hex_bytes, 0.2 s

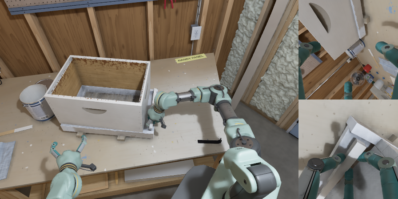R -20 977 685, -28 95 13, -95 -29 8, 27, tips 0 -15 147, 20 14 147, -21 14 147. L -357 767 411, -30 48 83, 9 88 -47, 113, tips 0 64 146, 56 -32 146, -56 -32 146. Camera 1080, -3 75 66, 100 3 0

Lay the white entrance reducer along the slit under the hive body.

8137FF875800800800EA0800800800800800800800800800800800800800800800356800800800800800800800800800
